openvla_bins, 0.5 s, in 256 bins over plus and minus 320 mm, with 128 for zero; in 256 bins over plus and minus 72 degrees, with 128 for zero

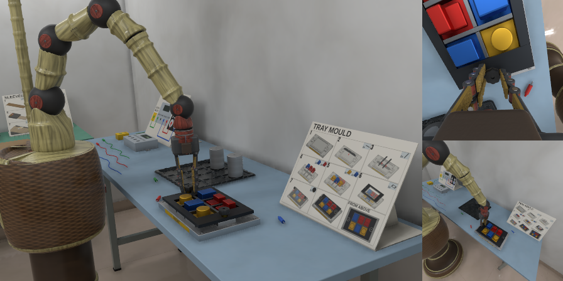R -79 158 1578, 7 97 23, -98 11 -16, 30. Base. Camera 1376, -7 -97 -23

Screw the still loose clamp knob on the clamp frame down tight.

128 128 128 130 170 137 39 128 128 128
